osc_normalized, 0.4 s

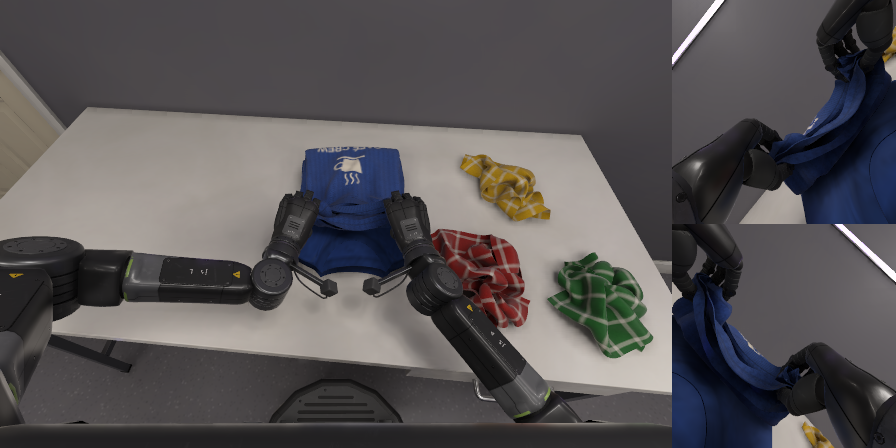R 486 -127 924, 73 -1 -68, 66 25 71, 2, tips 15 43 121, 21 60 125, 4 61 125, -13 56 122, -28 58 109. L 489 60 924, 73 -1 -68, -64 35 -69, 4, tips 18 -42 122, 20 -63 126, 4 -61 125, -12 -56 121, -27 -58 109. Base. Head 0 54. Camera 64 0 1474, 58 0 -81, 0 -100 0

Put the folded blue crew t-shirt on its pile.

[-0.108, -0.019, -0.131, -0.001, -0.096, -0.010, 1.00, 0.000, 0.000, 0.000, 0.000, 0.000, 0.000, 0.000, 0.000, 0.000, 0.000, 0.000, 0.000, 0.000, 0.000, 0.000, -0.108, -0.017, -0.130, -0.002, -0.098, 0.000, 1.00, 0.000, 0.000, 0.000, 0.000, 0.000, 0.000, 0.000, 0.000, 0.000, 0.000, 0.000, 0.000, 0.000, 0.000, 0.000, 0.000, 0.000, 0.000, 0.000, 0.000]
